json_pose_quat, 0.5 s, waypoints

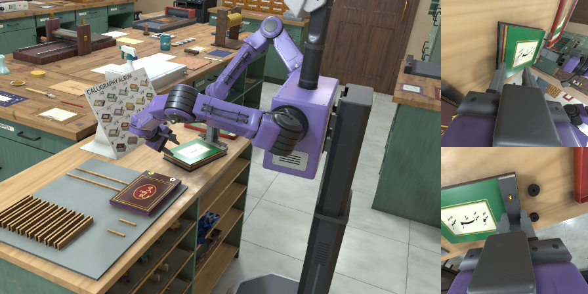R 436 -226 857, 0 1 -100, -34 -94 -1, 27. L 521 1 888, -26 -70 -67, -23 -62 75, 38. Base. Camera -96 1331 1614, 27 -86 -44, -94 -34 8
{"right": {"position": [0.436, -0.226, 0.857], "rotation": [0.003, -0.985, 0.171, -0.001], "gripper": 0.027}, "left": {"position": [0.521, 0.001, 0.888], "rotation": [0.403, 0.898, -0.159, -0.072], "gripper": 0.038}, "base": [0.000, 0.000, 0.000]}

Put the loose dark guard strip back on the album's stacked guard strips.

{"right": {"position": [0.436, -0.226, 0.855], "rotation": [0.002, -0.985, 0.171, -0.001], "gripper": 0.017}, "left": {"position": [0.521, 0.000, 0.887], "rotation": [0.406, 0.897, -0.159, -0.072]}, "base": [0.000, 0.000, -0.001]}
